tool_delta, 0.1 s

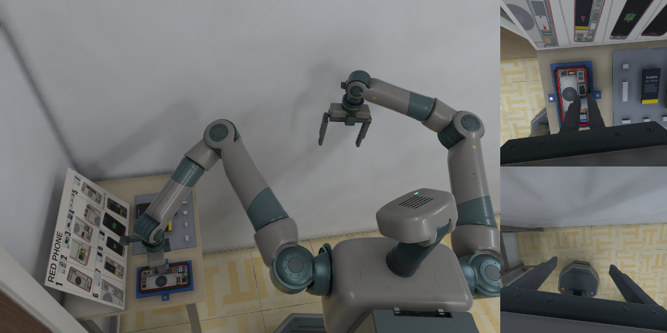R 371 936 933, 0 100 0, 100 0 -2, 128. L -255 1175 540, -1 100 0, -24 -1 97, 16. Base. Camera 1225, 3 76 65, 100 -4 0

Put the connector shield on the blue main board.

R500500500500500500500 L496497508500499508497 B500500500
